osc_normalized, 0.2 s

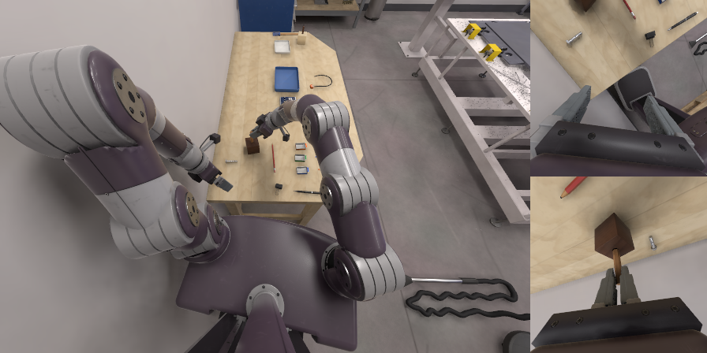R 548 176 124, 7 64 -77, -99 11 1, 12. L 264 230 207, 16 -22 -96, -56 -82 10, 94. Camera 5 14 792, 45 9 -89, 20 -98 0

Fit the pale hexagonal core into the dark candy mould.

[-0.003, -0.002, -0.011, 0.000, 0.000, 0.000, 0.99, 0.000, 0.000, 0.000, 0.000, 0.000, 0.000, -1.00]
